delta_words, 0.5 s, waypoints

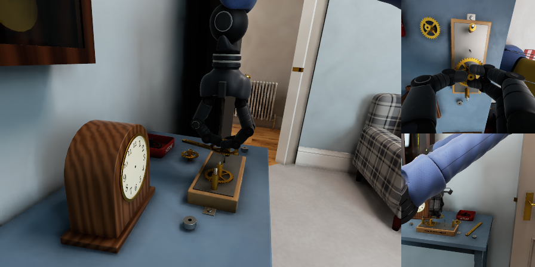R 64 201 524, 5 100 0, 97 -4 -25, 0, tips 0 -12 158, 15 11 160, -15 8 160. Base. Camera 299, 2 32 95, 100 -7 0

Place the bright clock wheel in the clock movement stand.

R down 11 ccw 1t500501499i500498499m500499500 B501500500
